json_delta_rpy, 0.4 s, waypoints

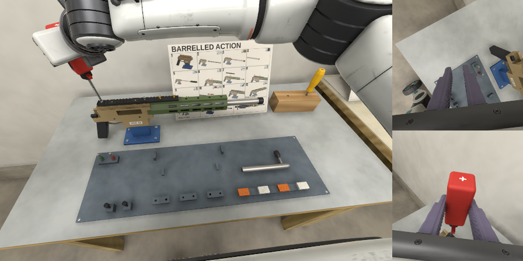R 578 250 1152, 66 60 -45, 67 -74 0, 42. L 351 400 1064, 31 0 -95, 89 -34 29, 22. Base. Head -6 51. Camera 145 -8 1344, 63 -6 -78, -10 -99 0

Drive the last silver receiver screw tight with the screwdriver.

{"right": {"position": {"x": 1.1, "y": -11.5, "z": 17.2}, "rotation": {"roll": -0.2, "pitch": 0.0, "yaw": -0.4}, "grip": 0.25}, "left": {"position": {"x": 0.2, "y": 0.1, "z": 0.0}}}
